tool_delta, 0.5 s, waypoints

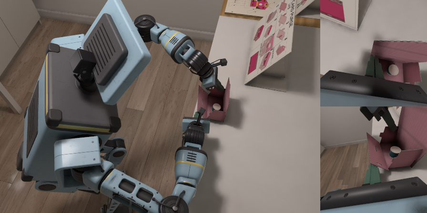R 67 1215 755, 12 54 84, 99 0 -14, 0. L 179 1194 879, 52 85 -7, -13 0 -99, 0. Base. Camera 2050, -7 83 55, 100 8 0

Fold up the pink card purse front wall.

R520533491500500500501 L481500499499526500499 B500500500
